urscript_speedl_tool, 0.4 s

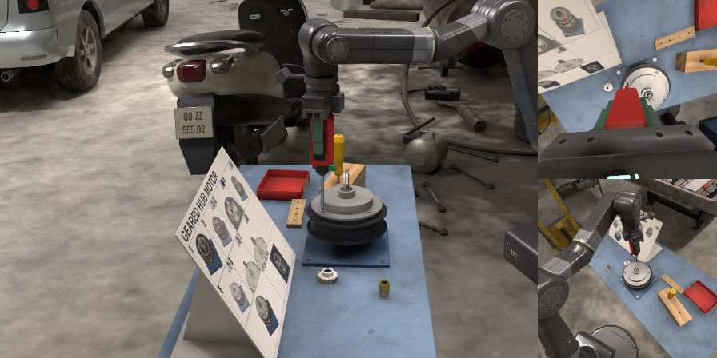R 89 538 1486, 0 100 0, 37 0 93, 42. Base. Camera 806, -2 38 92, 100 4 0

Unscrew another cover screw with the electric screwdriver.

speedl(in_tool([0.000, 0.000, 0.000, 0.00, 0.00, 0.00]), a=5)
rq_move(181)
set_base([0.000, 0.000, 0.000])
